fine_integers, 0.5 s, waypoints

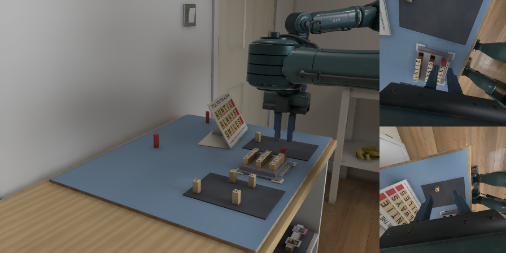R 446 -249 967, 0 0 -100, -100 0 0, 50. L 410 -46 894, 0 1 -100, -100 -1 -1, 21. Base. Camera 169 857 1222, 48 -82 -31, -86 -50 -1
44578,-24878,96674,-22242,22164,5,4981,41025,-4614,89441,-22296,22028,5,2140,0,0,0

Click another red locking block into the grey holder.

44615,-24826,96650,-22256,22183,29,4981,41062,-4554,89393,-22311,22045,-16,2140,879,946,1953
